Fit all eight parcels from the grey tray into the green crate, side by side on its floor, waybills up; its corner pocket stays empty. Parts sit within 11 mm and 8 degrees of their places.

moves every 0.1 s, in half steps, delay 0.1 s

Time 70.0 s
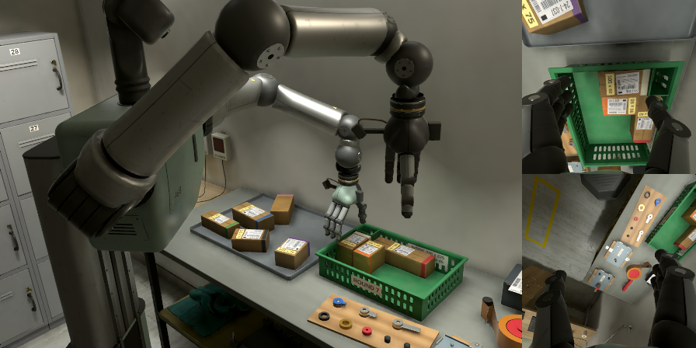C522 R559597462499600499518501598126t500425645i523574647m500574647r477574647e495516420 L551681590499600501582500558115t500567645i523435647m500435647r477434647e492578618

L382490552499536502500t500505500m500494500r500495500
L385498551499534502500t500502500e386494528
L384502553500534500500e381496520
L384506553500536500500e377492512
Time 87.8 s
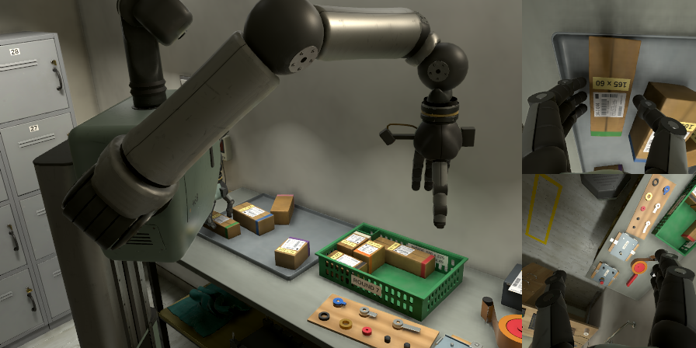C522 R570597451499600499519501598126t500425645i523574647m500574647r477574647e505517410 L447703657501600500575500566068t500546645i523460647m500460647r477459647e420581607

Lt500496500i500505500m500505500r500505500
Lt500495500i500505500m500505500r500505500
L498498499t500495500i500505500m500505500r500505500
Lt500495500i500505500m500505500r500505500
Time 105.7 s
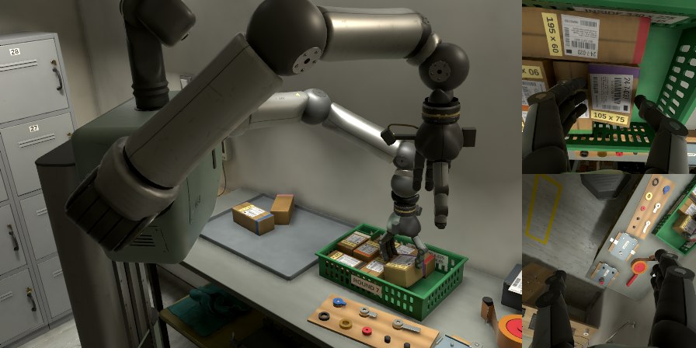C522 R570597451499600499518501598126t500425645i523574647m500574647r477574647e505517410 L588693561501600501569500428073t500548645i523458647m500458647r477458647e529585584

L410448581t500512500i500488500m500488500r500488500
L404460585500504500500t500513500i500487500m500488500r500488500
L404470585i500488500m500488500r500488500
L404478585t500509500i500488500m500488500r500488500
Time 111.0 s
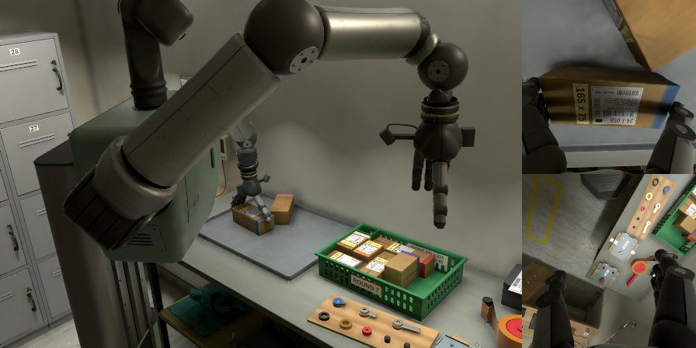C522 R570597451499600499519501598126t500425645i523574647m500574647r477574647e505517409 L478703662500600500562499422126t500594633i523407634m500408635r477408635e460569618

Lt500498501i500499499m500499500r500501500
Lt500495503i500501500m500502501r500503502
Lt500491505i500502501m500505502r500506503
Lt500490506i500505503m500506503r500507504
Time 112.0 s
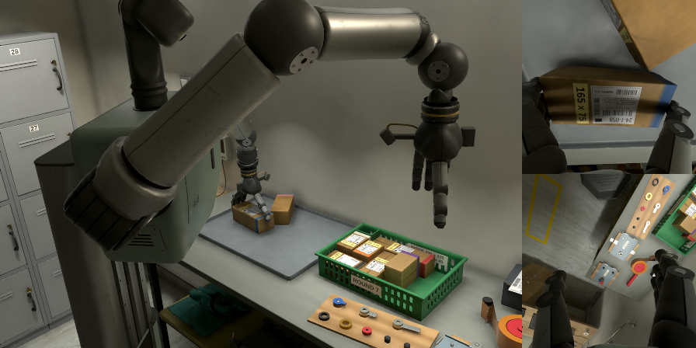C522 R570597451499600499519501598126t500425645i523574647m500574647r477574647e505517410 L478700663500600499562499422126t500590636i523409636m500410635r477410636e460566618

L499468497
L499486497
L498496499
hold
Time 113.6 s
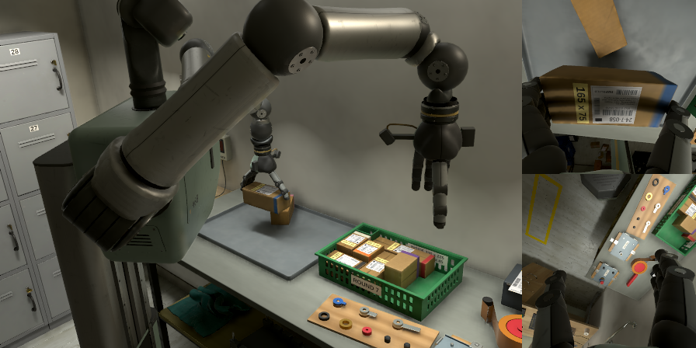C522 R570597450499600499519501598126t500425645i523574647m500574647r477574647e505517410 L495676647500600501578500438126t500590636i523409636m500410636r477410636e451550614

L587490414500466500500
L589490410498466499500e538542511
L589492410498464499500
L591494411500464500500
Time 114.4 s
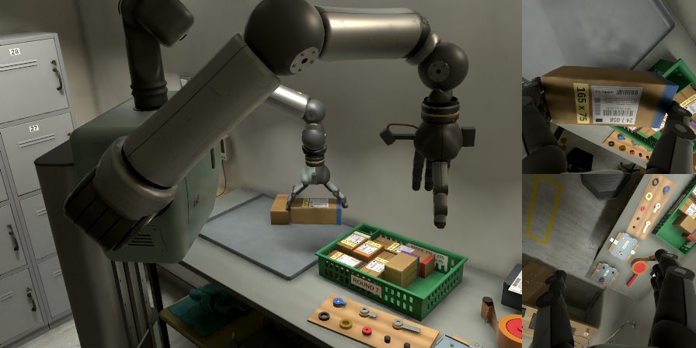C522 R570597451499600499519501598126t500425645i523574647m500574647r477574647e505517410 L535675609500600501599500487126t500590635i523411636m500410636r477412636e471567617

L588492412500464500500
L588494412500464500500
L591494411501464498500e604552458
L588496412502466501500e601544449
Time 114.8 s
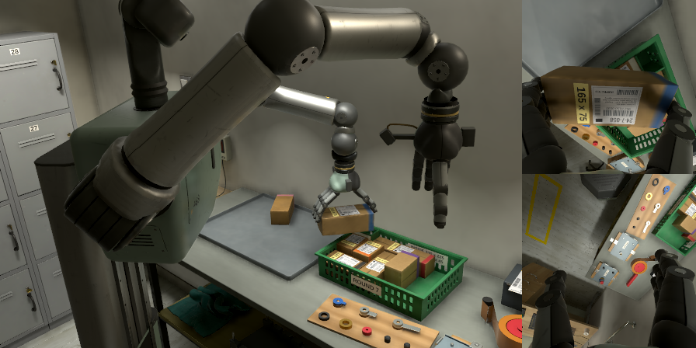C522 R570597451499600499518501598126t500425645i523574647m500574647r477574647e505517409 L555674591500600501599500513126t500590635i523411636m500410636r477412636e490580613

L588494412503466499500e606522440
L587496410500464500500e602506432
L590492413501464498500e601486425
L586496412501466498500e600478414
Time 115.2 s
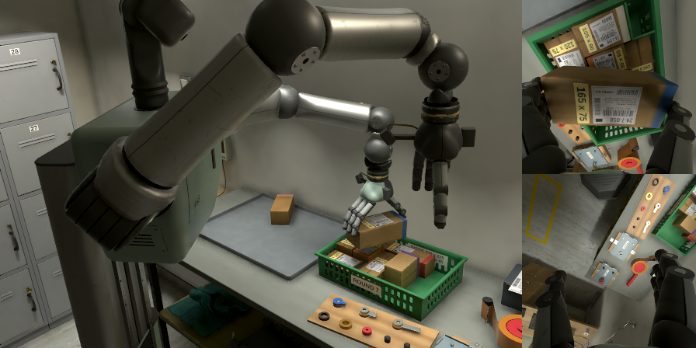C522 R570597451499600499518501598126t500425645i523574647m500574647r477574647e505517409 L575674572499600502592500539126t500590635i523411636m500410636r477412636e512585601

L587494414503466499500e596472402
L588496412501466498500e592464390
L575506425501470498500e576476393
L555526447501478498500e555502409
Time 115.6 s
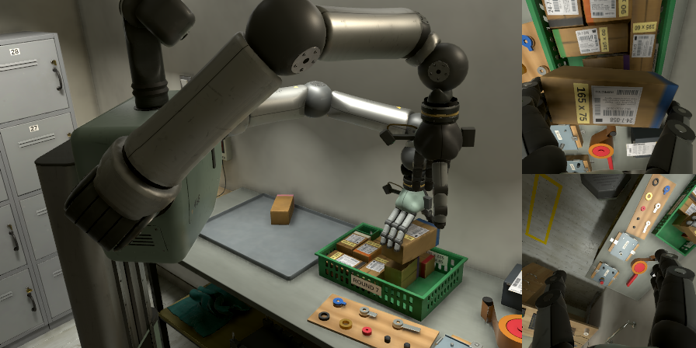C522 R570597451499600499518501598126t500425645i523574647m500574647r477574647e505517409 L595674553499600502579499562126t500590635i523411636m500410636r477412636e533579580

L527540471501488498500
L506534489
L496520499
hold
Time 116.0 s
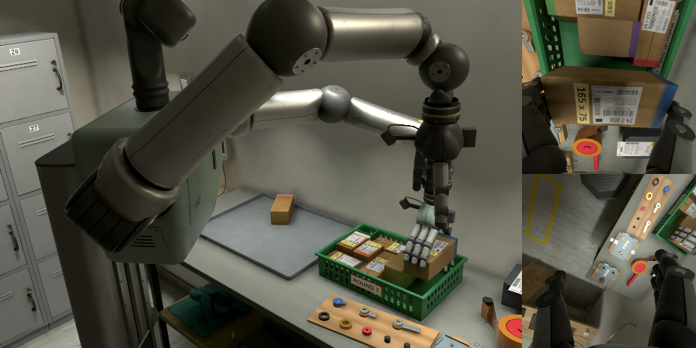C522 R570597450499600499518501598126t500425645i523574647m500574647r477574647e505517409 L604681545499600503571498570126t500590635i523411636m500410636r477412636e540581567

Lt500493504i500502501m500502501
L497496497
hold
hold
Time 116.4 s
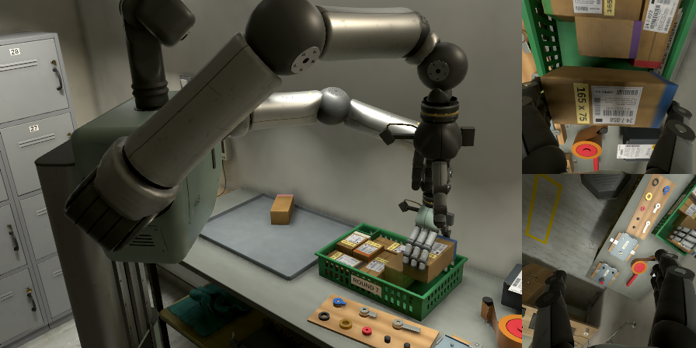C522 R570597451499600499518501598126t500425645i523574647m500574647r477574647e505517409 L604682546500600503571498570126t500590635i523410636m500410636r477411636e540582567

L494500498
L492504497
L493506495
L495506496500498500500
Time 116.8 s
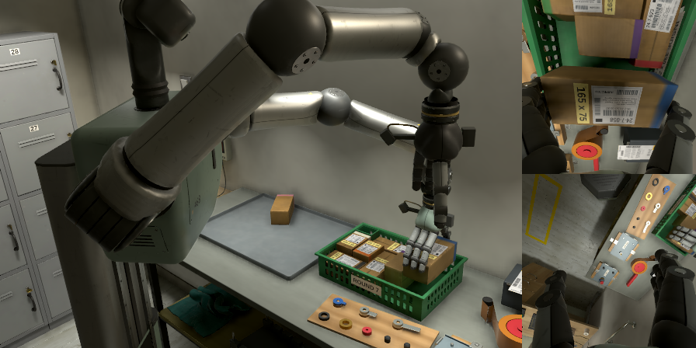C522 R570597451499600499519501598126t500425645i523574647m500574647r477574647e505517409 L603684545500600503572498570126t500590635i523410636m500410636r477411636e540582567

L498506495
L499506496
L499506496
L499506497
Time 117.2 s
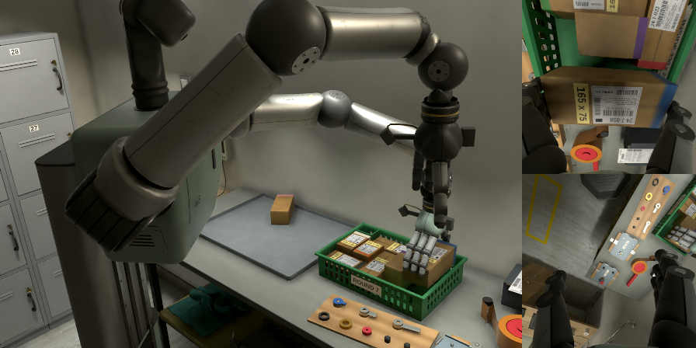C522 R570597451499600499518501598126t500425645i523574647m500574647r477574647e505517409 L603686545499600503571499570126t500590635i523410636m500410636r477411636e540583566

L499506497
L499506497
L497506497
L497506497
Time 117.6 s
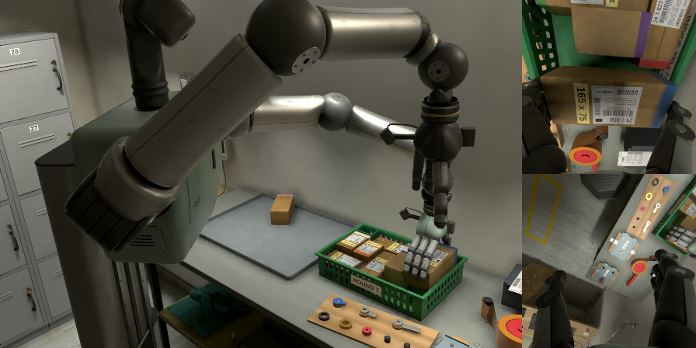C522 R570597451499600499519501598126t500425645i523574647m500574647r477574647e505517409 L604688544500600503571498571126t500590635i523410636m500410636r477411636e541585565

L497506497
L496504499
L494504500
L493506502
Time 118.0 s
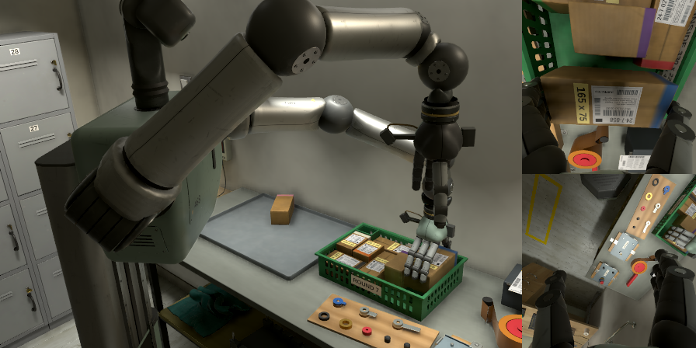C522 R570597451499600499518501598126t500425645i523574647m500574647r477574647e505517409 L604690544499600503571499570126t500590635i523410636m500410636r477411636e541586564

L494508500
L496514501m500501501r500506504
L496524499
L496532499
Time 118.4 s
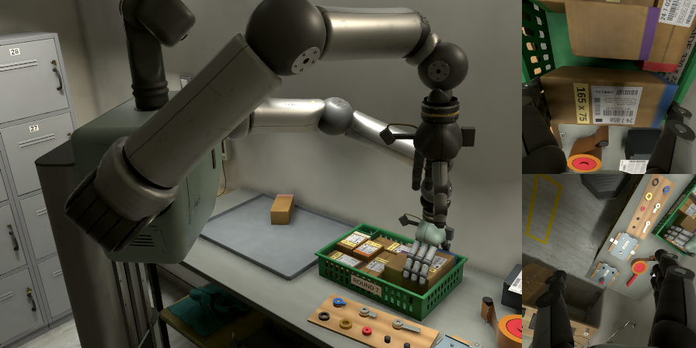C522 R570597451499600499518501598126t500425645i523574647m500574647r477574647e505517409 L604693545500600503571498570126t500590635i523410636m500410636r477411636e541588563

L499530497
L498524495
L499514496
L499506496
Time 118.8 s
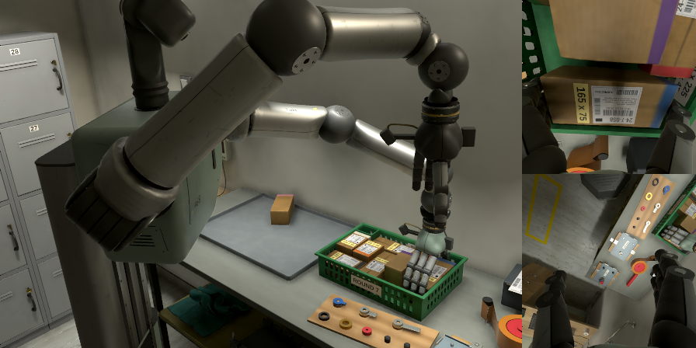C522 R570597451499600499519501598126t500425645i523574647m500574647r477574647e505517409 L604701544499600503571499570126t500590635i523410636m500410636r477411637e541592560

hold
hold
hold
hold
L497498497t500495503r500505503
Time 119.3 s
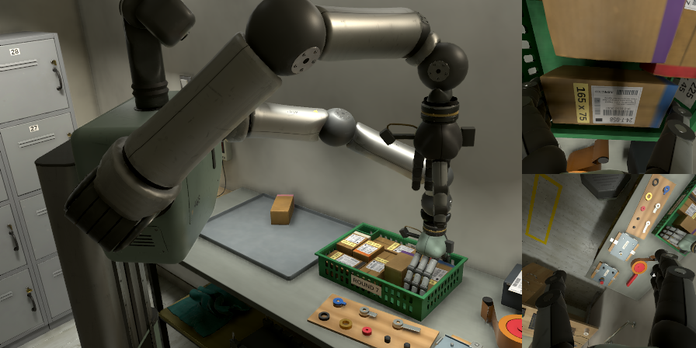C522 R570597451499600499518501598126t500425645i523574647m500574647r477574647e505517409 L604702544500600503571498570126t500590635i523410636m500410636r477411637e541593559

L497500497t500498501i500501500m500501500r500502501
Lt500501500i500499500m500499500r500499500
Lt500501499m500499499r500499499
Lt500501499i500498499m500498499
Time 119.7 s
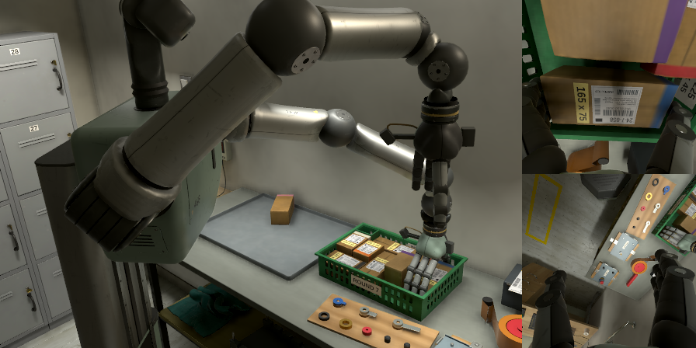C522 R570597451499600499518501598126t500425645i523574647m500574647r477574647e505517409 L604703544500600503571499570126t500592634i523409635m500409635r477409636e541594558

L496494499503500499500r500500499
L496490499505500493500
L496484499507498486500
L499478504515498482500
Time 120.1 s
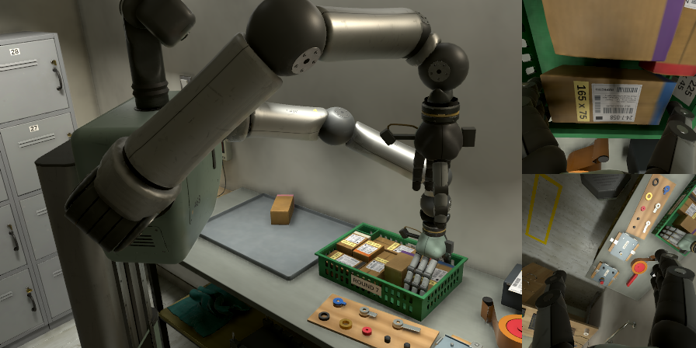C522 R570597450499600499519501598126t500425645i523574647m500574647r477574647e505517409 L605701544503600505571494570126t500592633i523408635m500408635r477409635e541593560

L503476510520500479500m500499499r500498499
L513482517514500486500
L522490522
L521494520
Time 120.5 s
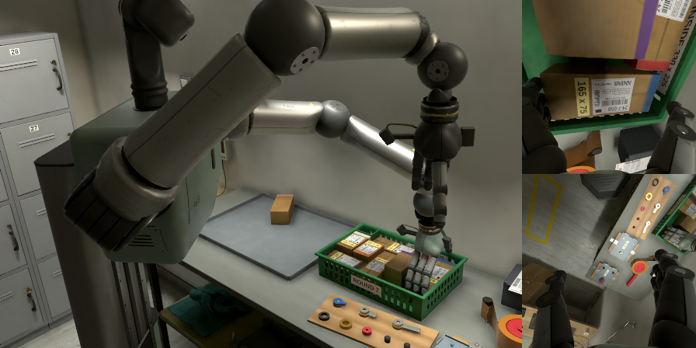C522 R570597451499600499519501598126t500425645i523574647m500574647r477574647e505517409 L607698547515598515569479569126t500592633i523408634m500407634r477408634e539590566

L509494510
L498482499
L493466495499500502500
L493460495494500506500
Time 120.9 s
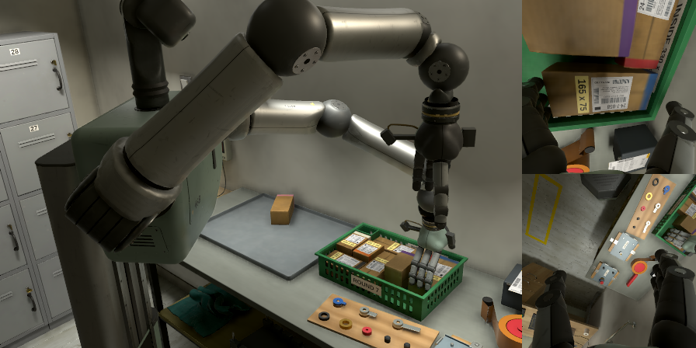C522 R570597451499600499518501598126t500425645i523574647m500574647r477574647e505517410 L610695549515598515569479569126t500592633i523408634m500407634r477408634e540589565

L495464496490500511500t500502499i500499500r500499500
L496478499493500508500
L497492497497500503500t500503499
Lt500502499i500499500
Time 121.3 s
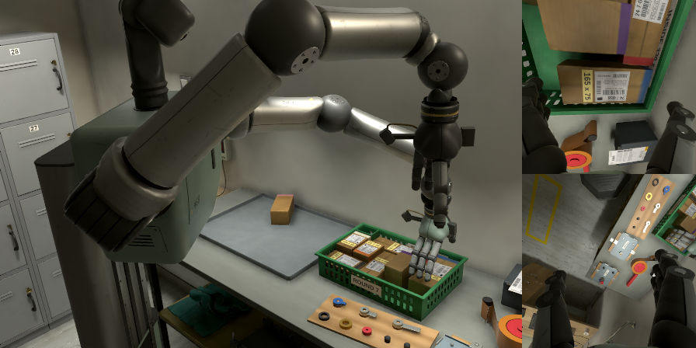C522 R570597451499600499519501598126t500425645i523574647m500574647r477574647e505517409 L609690548509599509570487570126t500594633i523407634m500407634r477406634e540586566

L496496499t500501499
L496496499
Lr500500499
L496494499t500495504i500502500m500504503r500503501
L496486501t500491507i500506503m500508506r500506504
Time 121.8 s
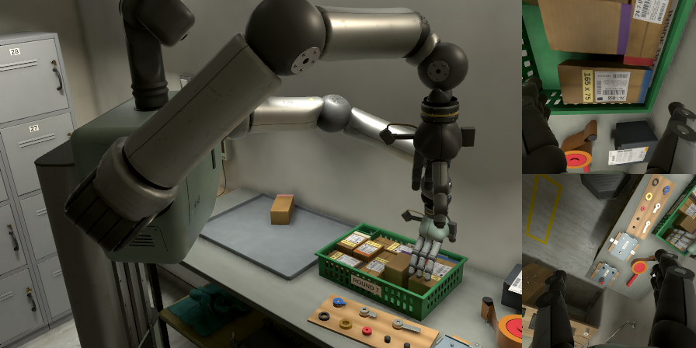C522 R570597451499600499518501598126t500425645i523574647m500574647r477574647e505517409 L609690548509599509570487570126t500595632i523406634m500407634r477407634e540586566

L493480502t500488509i500509506m500511508r500509507
L494478500t500487509i500510508m500512508r500511508
L483476505497500501500t500487508i500511508m500512507r500512508
L465476515496500505500t500487505i500512507m500512505r500512506
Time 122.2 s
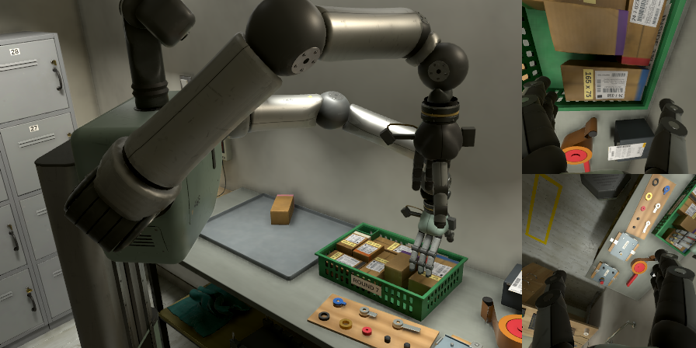C522 R570597451499600499518501598126t500425645i523574647m500574647r477574647e505517409 L608686549509599509570487570126t500584641i523415640m500419642r477417641e539584568

L453476524496500505500t500495503m500504503r500511505e479480541
L452474523494500504500i500507503m500502502r500504503
L452484523494498506500i500505502m500503501r500503501
L454504522494498506500t500497500i500504501r500502500
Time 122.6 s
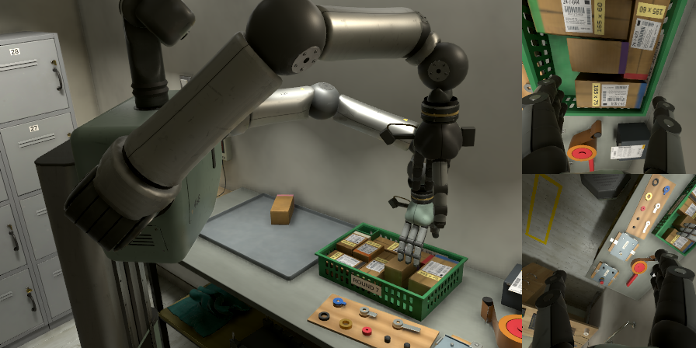C522 R570597451499600499518501598126t500425645i523574647m500574647r477574647e505516409 L599681554505600505570493571126t500577644i523425646m500425646r477426647e534580578

L454520522495500507500i500501500m500502500r500501500
L454524522496500505500t500496501i500503500m500501500r500501500
L463520515496500505500t500501500i500501500
L480516508t500499500
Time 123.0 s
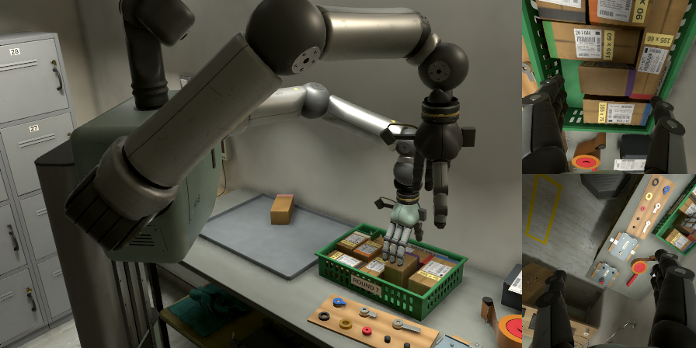C522 R570597451499600499518501598126t500425645i523574647m500574647r477574647e505517409 L589686559501600502570498571126t500574645i523429647m500429647r477428647e529581585

L490512503
L493512502
L494510500
hold
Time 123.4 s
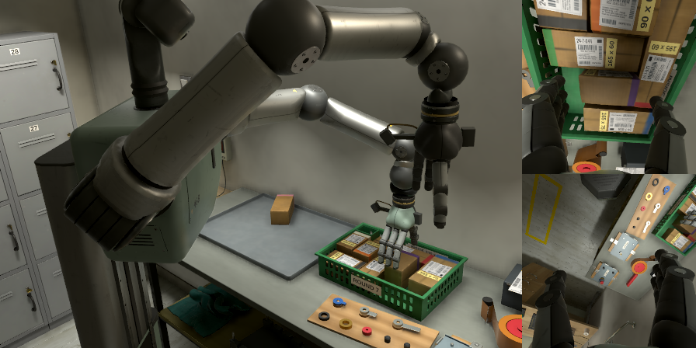C522 R570597451499600499518501598126t500425645i523574647m500574647r477574647e505517409 L588689560500600501570499571126t500572645i523429647m500429647r477429647e528583586

L498498499498500499500
hold
hold
L500508494t500497500i500503500m500503500r500503500
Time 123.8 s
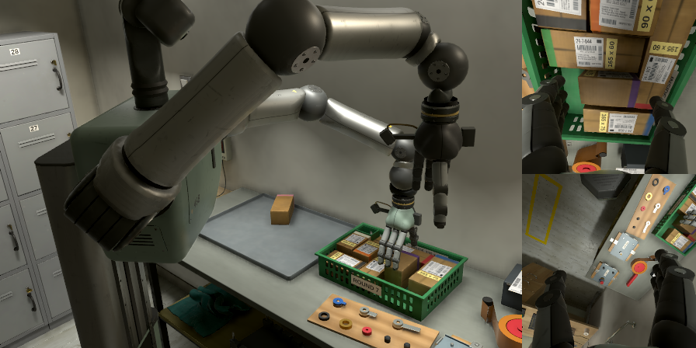C522 R570597451499600499519501598126t500425645i523574647m500574647r477574647e505517409 L588689560500600500570500571125t500572645i523429647m500429647r477429647e527583587

L501520492t500495500i500505500m500504500r500504500
L500526494m500504500r500504500
L499526497t500496500i500504500m500504500r500504500
L497520497t500497500i500504500m500504500r500504500
